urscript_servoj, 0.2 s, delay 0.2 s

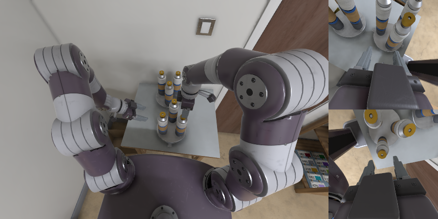R joints -24 10 11 114 0 45 -62, 366 -51 299, 0 0 -100, 100 -6 0, 56. L joints 25 22 25 121 -106 -47 15, 376 164 207, 24 -66 -71, -94 -34 -1, 62. Torso joints 794. Base. Camera 11 9 837, 54 6 -84, 12 -99 0
servoj([-0.4258, 0.1774, 0.1920, 1.9839, -0.0061, 0.7875, -1.0802]) # right
rq_move(104) # right
servoj([0.4379, 0.3922, 0.4448, 2.1090, -1.8445, -0.8178, 0.2574]) # left
rq_move(87) # left
set_torso([0.794])
set_base([0.000, 0.000, 0.0000])

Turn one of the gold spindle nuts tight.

servoj([-0.4251, 0.1954, 0.2181, 1.9846, -0.0065, 0.7435, -1.6590]) # right
rq_move(118) # right
servoj([0.4373, 0.3932, 0.4444, 2.1079, -1.8448, -0.8178, 0.2587]) # left
set_base([0.000, 0.000, 0.0001])
